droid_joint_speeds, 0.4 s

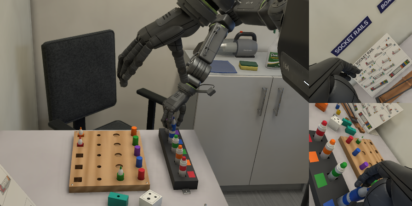R joints 47 80 -93 125 23 -29 49, 363 -268 97, -1 -1 -100, 87 50 -2, 25, tips 12 21 104, 20 58 105, 5 58 105, -9 35 49, -18 34 44. L joints -24 132 34 107 101 -53 46, 528 265 487, 0 0 -100, -100 0 0, 81, tips 13 10 103, 18 -89 104, 3 -90 105, -11 -90 102, -24 -88 86. Torso joints 838. Base. Camera 621 836 720, -15 -89 -43, -99 13 7

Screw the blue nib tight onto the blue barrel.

[0.71, -0.10, -0.59, -0.35, 2.64, 0.07, -3.30, 0.66, 0.000, -0.003, 0.000, 0.000, 0.000, 0.000, 0.000, 0.000, 0.000, 0.000, -0.001, 0.009, 0.000, 0.000, 0.006, 0.01, 0.00, 0.00, 0.00, 0.00, 0.00, 0.00, 0.00, 0.000, 0.000, 0.000, 0.000, 0.000, 0.000, 0.000, 0.000, 0.000, 0.000, 0.000, 0.000, 0.000, 0.000, 0.000, 0.000, 0.000, 0.000, 0.000]
